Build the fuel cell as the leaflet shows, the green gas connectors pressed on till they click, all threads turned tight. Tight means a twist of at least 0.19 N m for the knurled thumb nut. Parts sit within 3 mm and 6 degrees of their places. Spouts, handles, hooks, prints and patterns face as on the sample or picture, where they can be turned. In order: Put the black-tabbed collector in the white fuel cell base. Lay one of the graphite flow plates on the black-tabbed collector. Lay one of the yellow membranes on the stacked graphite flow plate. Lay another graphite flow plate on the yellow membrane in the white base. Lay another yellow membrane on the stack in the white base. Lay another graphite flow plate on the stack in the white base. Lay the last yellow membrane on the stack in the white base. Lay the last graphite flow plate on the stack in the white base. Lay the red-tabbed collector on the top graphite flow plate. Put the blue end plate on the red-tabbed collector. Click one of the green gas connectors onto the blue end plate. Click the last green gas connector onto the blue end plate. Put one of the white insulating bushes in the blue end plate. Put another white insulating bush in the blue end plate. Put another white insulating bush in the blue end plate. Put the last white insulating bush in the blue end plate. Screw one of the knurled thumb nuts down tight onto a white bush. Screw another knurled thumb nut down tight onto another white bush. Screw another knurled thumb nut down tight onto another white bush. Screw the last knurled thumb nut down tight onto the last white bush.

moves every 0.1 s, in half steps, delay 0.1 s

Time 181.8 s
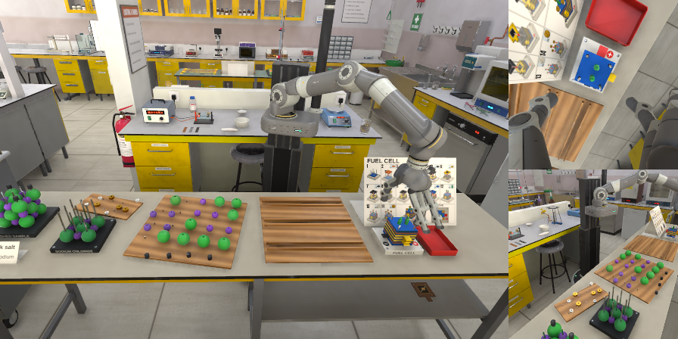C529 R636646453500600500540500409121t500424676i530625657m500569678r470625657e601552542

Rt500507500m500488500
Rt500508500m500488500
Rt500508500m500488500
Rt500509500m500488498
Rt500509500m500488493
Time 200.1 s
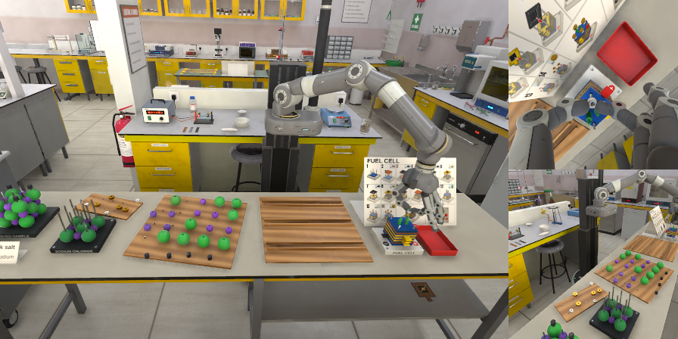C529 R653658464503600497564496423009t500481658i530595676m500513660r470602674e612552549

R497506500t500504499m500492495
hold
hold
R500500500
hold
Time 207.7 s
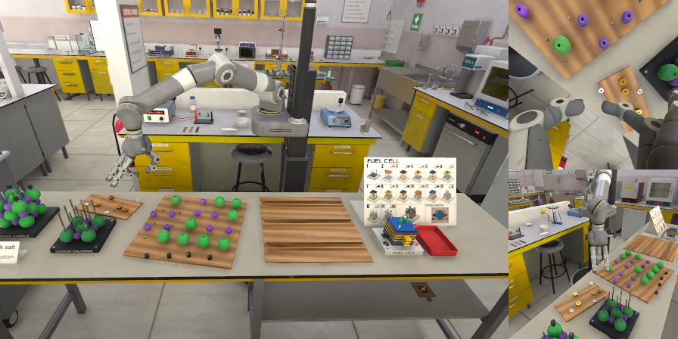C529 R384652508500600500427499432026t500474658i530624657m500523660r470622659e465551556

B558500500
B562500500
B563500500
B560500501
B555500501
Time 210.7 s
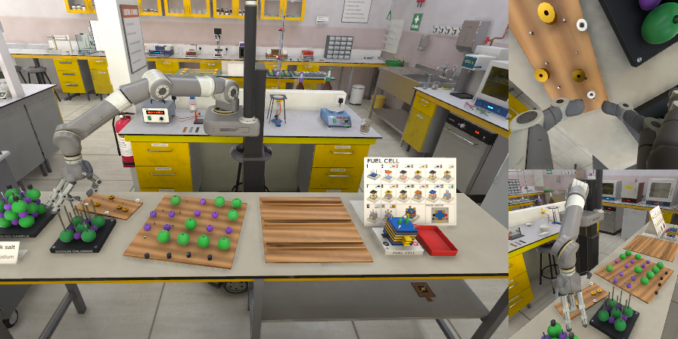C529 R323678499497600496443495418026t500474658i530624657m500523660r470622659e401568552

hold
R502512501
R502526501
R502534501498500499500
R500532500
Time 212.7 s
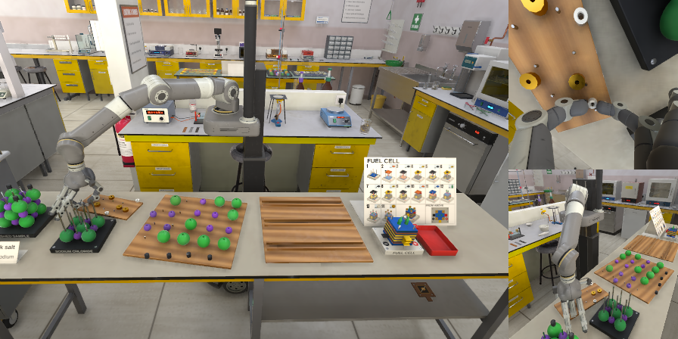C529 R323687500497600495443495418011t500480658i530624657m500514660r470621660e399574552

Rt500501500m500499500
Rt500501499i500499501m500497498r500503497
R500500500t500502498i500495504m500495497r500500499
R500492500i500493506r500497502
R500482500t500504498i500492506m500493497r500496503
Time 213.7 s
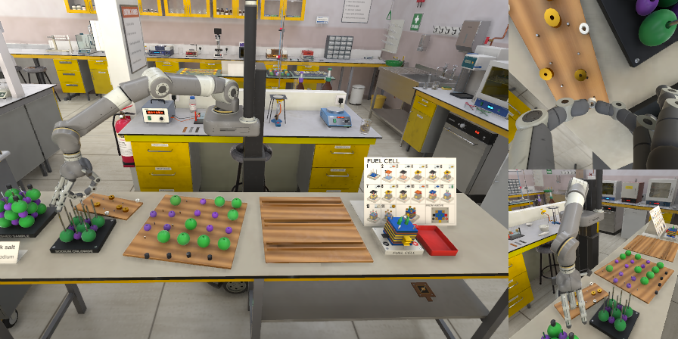C529 R324672499498600497444496417009t500481658i530610668m500513660r470606671e401566552

R512420494i500492505e516466499
R510438497504498498500i500492504r500502499
R507458498i500491504
R502480497501498498500
hold
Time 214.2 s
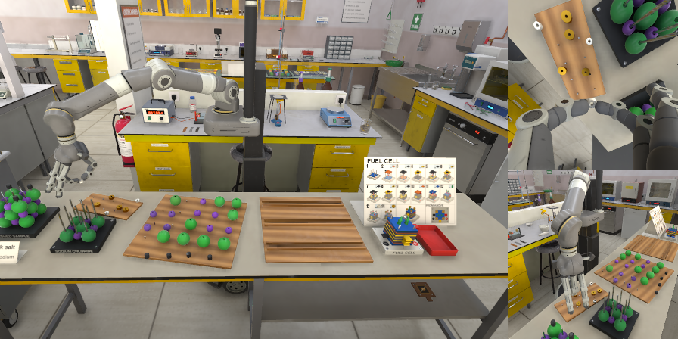C529 R326655498499600500446499416009t500481658i530598674m500513660r470608671e405558552

hold
hold
R502500501
B494500500
B485500500
B474500500
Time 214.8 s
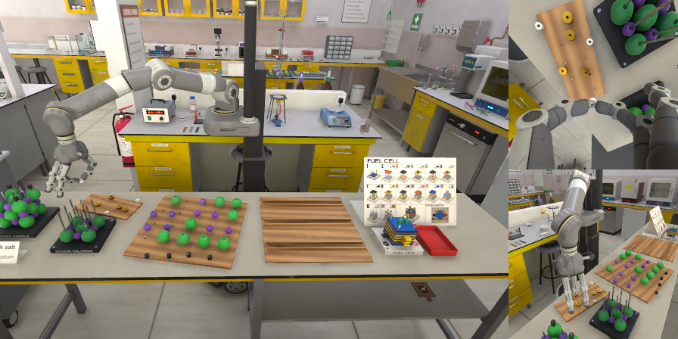C529 R327655498500600500446500416009t500481658i530596675m500513660r470608670e405558552

B464500500
B455500499
B448500499
B442500499
B437500500
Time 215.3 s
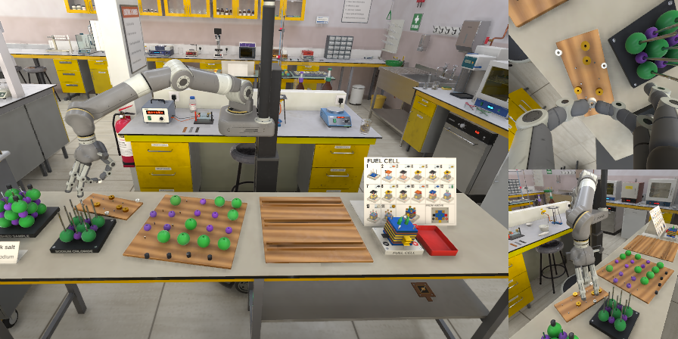C529 R348655500500600500446500416009t500481658i530596675m500513660r470608670e426558553

B435500500
B435500499
B437500499
B440500499
B445500500
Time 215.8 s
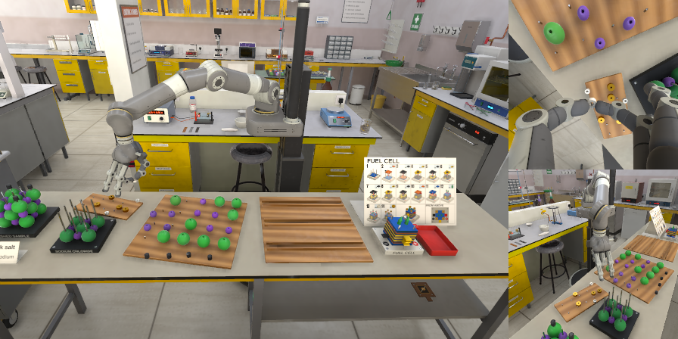C529 R384655502500600500446500416009t500481658i530596675m500513660r470608670e462558555

B451500500
B459500500
B468500500
B478500500
B489500500
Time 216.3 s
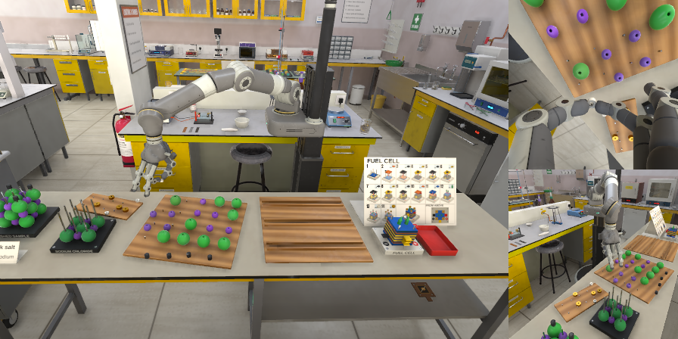C529 R409655503500600500446500416009t500481658i530596675m500513660r470608670e487558557

B498500502
B501500508
B501500517
B500500525
R504498498 B500500533
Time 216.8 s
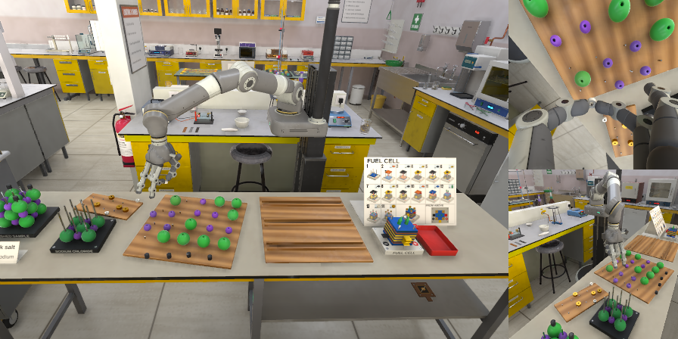C529 R414655500500600500448500415009t500481658i530596675m500513660r470608670e491558555

R501500498 B500500540
B500500547
B500500553
R503498500 B500500559
B500500564
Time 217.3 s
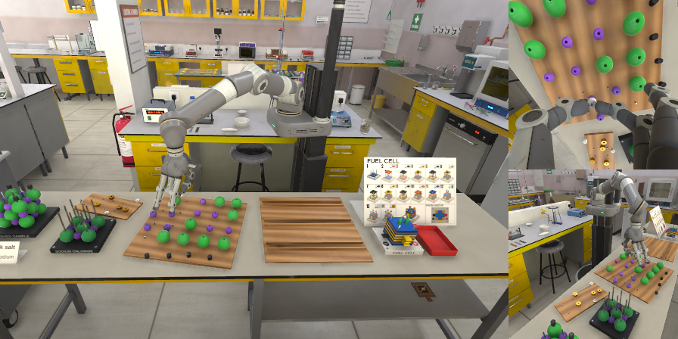C529 R437655476500600500463500407009t500481658i530596675m500513660r470608670e504558544

B500500569
B500500573
R501500498 B500500576
B500500579
B500500580
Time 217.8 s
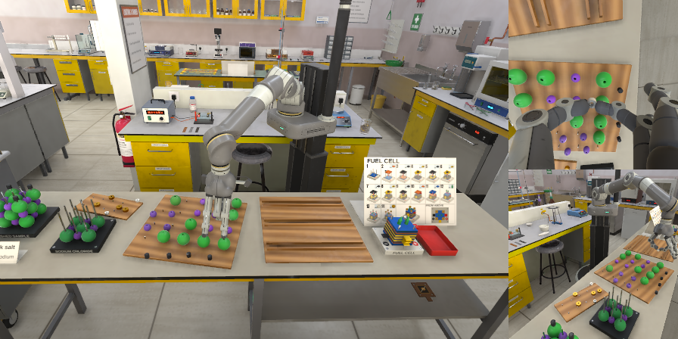C529 R483655447500600500489500401009t500481658i530596675m500513660r470608670e529558530

B500500580
B500500580
B500500579
B500500578
B500500575
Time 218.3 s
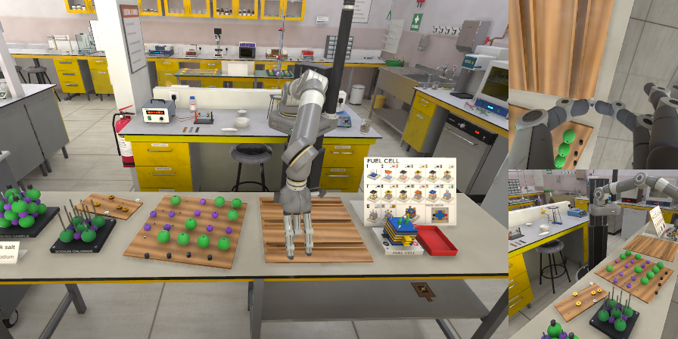C529 R542655430500600500520500402009t500481658i530596675m500513660r470608670e561558523

B500500571
B500500566
B500500562
B500500557
R497500500 B500500551
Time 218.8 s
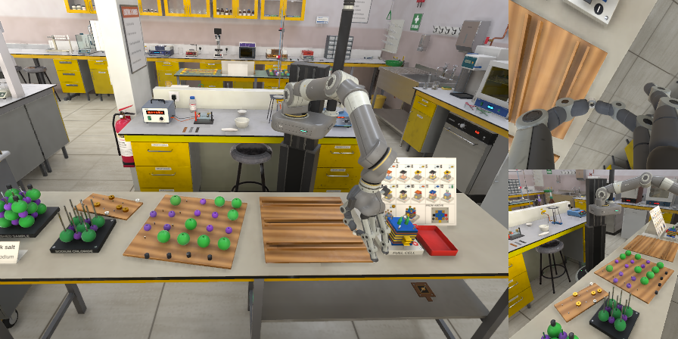C529 R596655431500600500546500411009t500481658i530596675m500513660r470608670e589558526

B500500543
B500500536
R497498500 B500500529
R497498500 B500500521
B500500512
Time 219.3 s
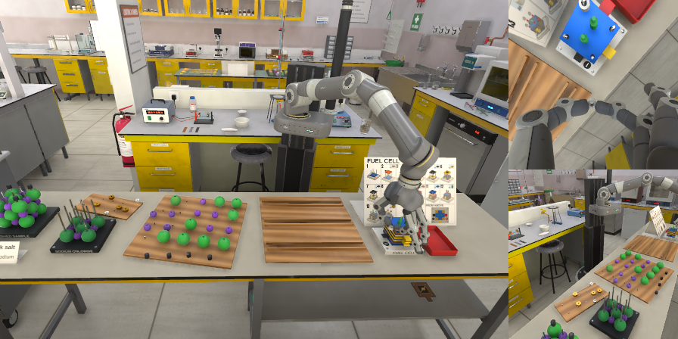C529 R626655438500600500559500419009t500481658i530596675m500513660r470608670e604558531

R496500499 B500500505
hold
hold
hold
R515496516498492499500
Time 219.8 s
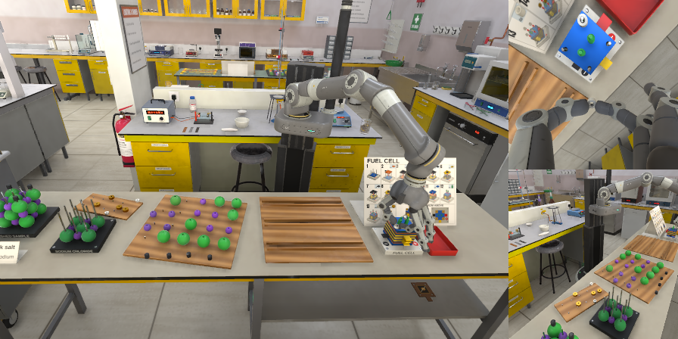C529 R630655440500600500561500421009t500481658i530596675m500513660r470608670e606558532

R529496534497484498500
R540502547495480496500
R540512547494478495500
R526518529497486498500
R508516509
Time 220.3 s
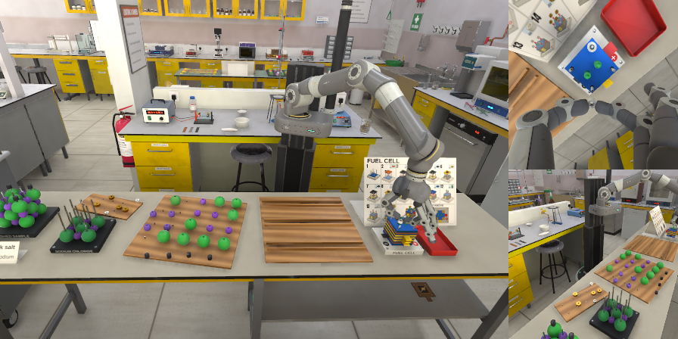C529 R638656449503600496572495431009t500481658i530596675m500513660r470608670e610548538

R501512498501498498500
R498506499
R497502500500500500500
hold
hold
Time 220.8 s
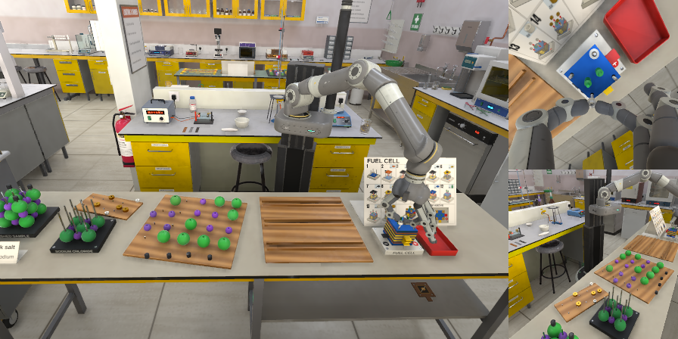C529 R639659450504600497574495433009t500481658i530596675m500513660r470608670e610549538

hold
R500500500502500501500
R503502500503500502500
R501504498503500502500
R500502500503500502500
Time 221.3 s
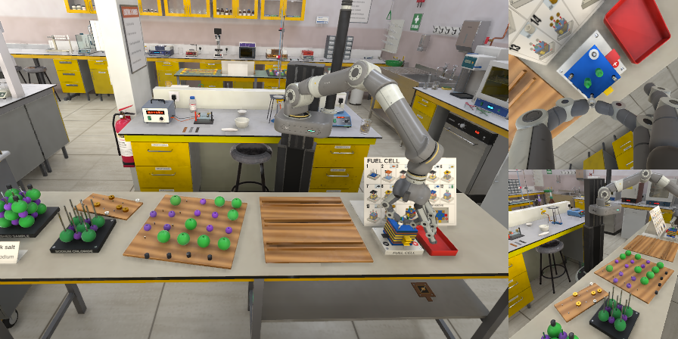C529 R639659450503600498574496432009t500481658i530596675m500513660r470608670e610550538

R500502500
R500504500
R500508500
R500510500
R500512500
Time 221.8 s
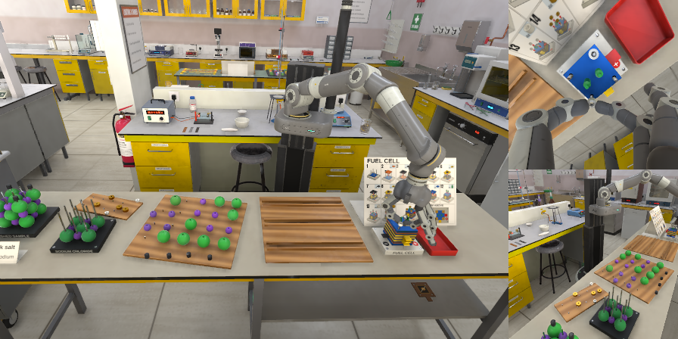C529 R639660449502600499574498432009t500481658i530596675m500513660r470608670e611553537

R500512500
R500514500
R500516500
R500510500
hold
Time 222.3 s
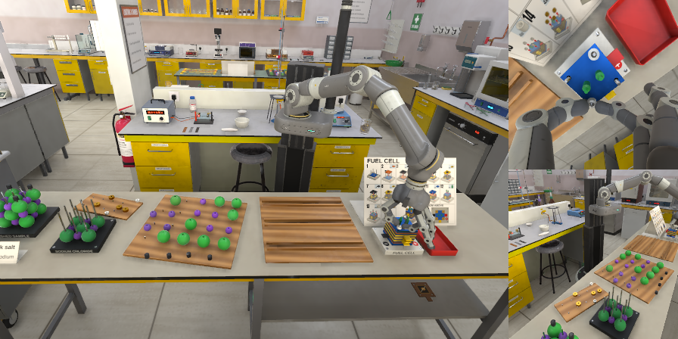C529 R640664449502600499574498432009t500481658i530596675m500513660r470608670e611555536

R499500502
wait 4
R502500501
hold
hold
R500498500t500503498i500499501m500494497
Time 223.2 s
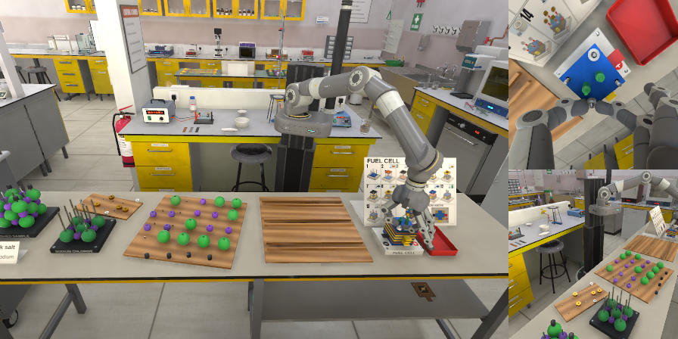C529 R640665450502600499574498432009t500481658i530596675m500513660r470608670e611555536

R500496500t500501499m500498499
R500488500t500499500i500501500m500501500
R500478500t500498500i500500499m500503500
R500460500502500501500t500496500m500504500
R500448500500500503500t500492500i500511494m500511500r500506496
R500452500500500503500t500494500i500516492m500509500r500509494
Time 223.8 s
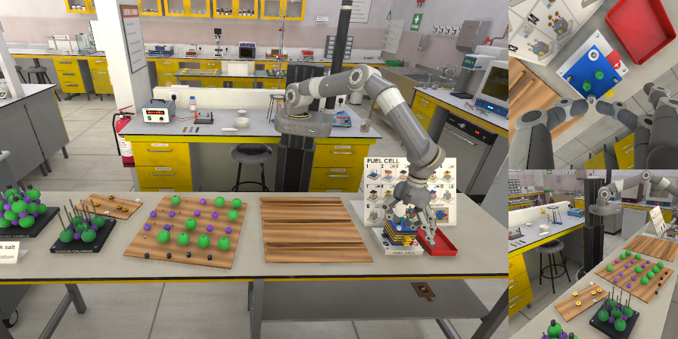C529 R640660450502600500574499432012t500479658i530595675m500515660r470608670e611553537

R499466502i500522488r500512491
R498482499t500499500i500514491r500510491
Ri500513491r500509493
R500500500i500508493r500505496
Rr500505496
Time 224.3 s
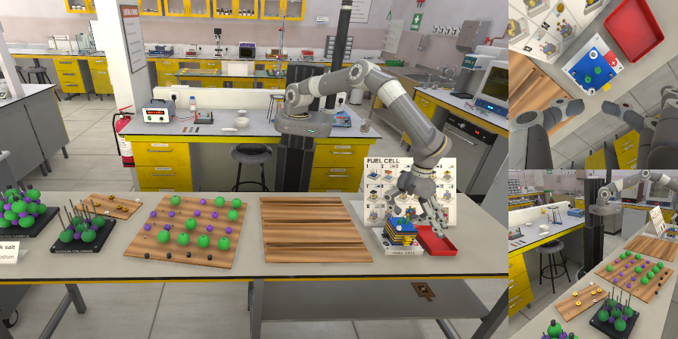C529 R640652449500600500574500432027t500474658i530618663m500524660r470619662e610549538

Rr500503497
B500500496
Ri500501499r500502498 B500500489
Rr500504496 B500500480
R496500499 B500500471
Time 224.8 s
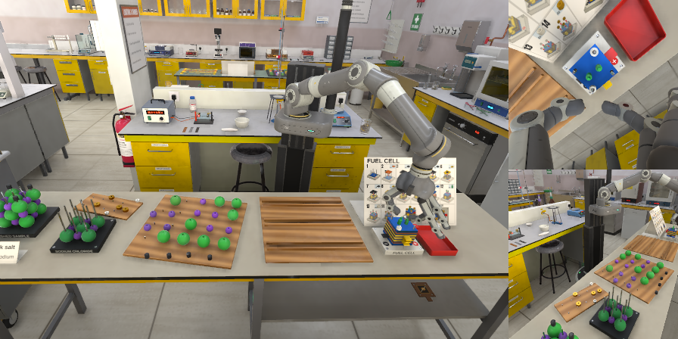C529 R637652448500600500573500431027t500474658i530624657m500524660r470621660e609550537

B500500464
B500500457
Rr500503497 B500500450
R497500500 B500500444
B500500438
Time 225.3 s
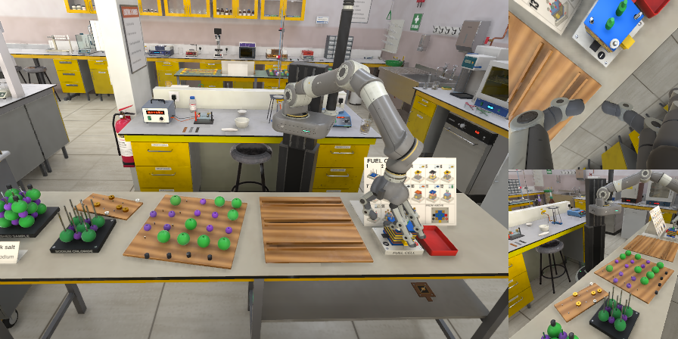C529 R610652440500600500562500421027t500474658i530625657m500524660r470622659e595550532

Rr500505496 B500500433
B500500429
R497498500500502500500r500503497 B500500426
B500500423
R499500502500500500500 B500500421
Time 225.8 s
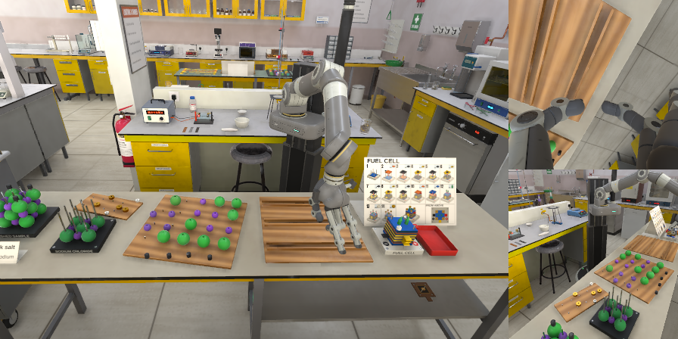C529 R559652435500600500538500408027t500474658i530625657m500524660r470625656e569549527

R500500500 B500500420
B500500420
B500500420
B500500421
B500500424
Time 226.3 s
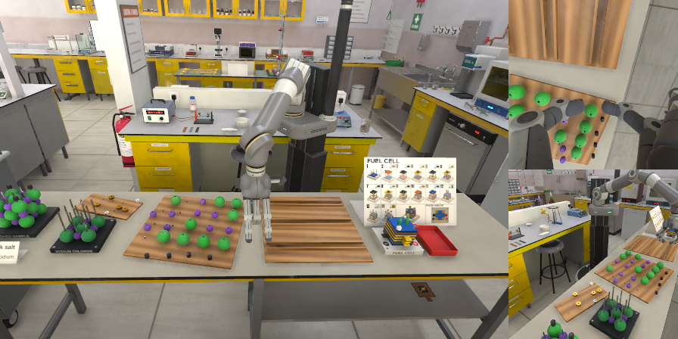C529 R500652446500600500508500400027t500474658i530625657m500524660r470625657e538550531

B500500427
B500500431
B500500435
B500500441
R503500500 B500500447
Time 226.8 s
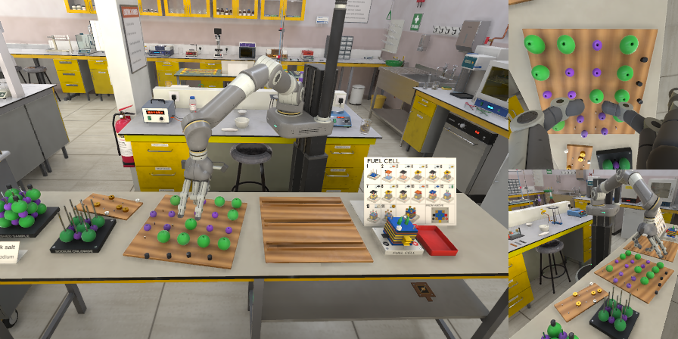C529 R453652471500600500480500402027t500474658i530625657m500524660r470625657e513550542

B500500454
B500500461
B500500468
R501498498 B500500475
B500500483
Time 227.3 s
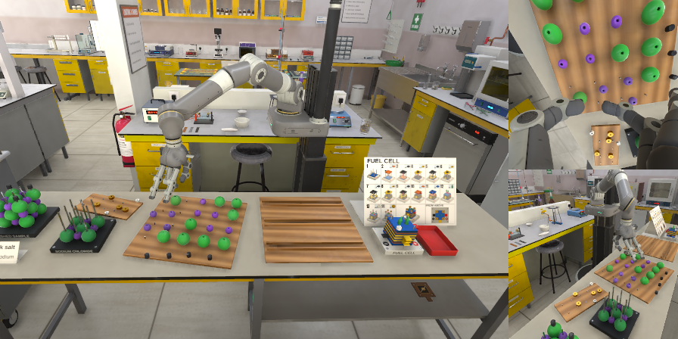C529 R428652493500600500464500407027t500474658i530625657m500524660r470625657e500550553

R504500498 B500500492
B505500499
B518500501
B533500500
B545500500
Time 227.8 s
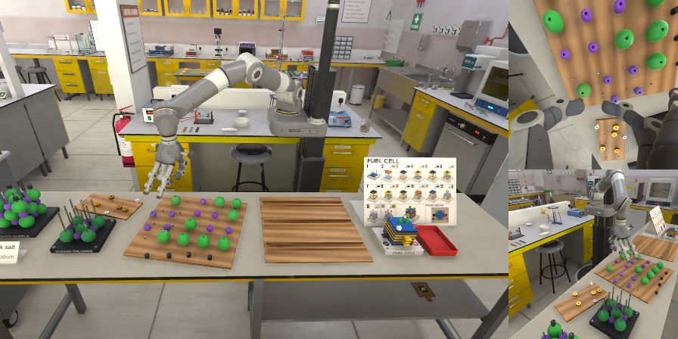C529 R422651496500600500461500408027t500474658i530625657m500524660r470625657e495549554

B550500500
B548500500
B539500500
B526500500
hold
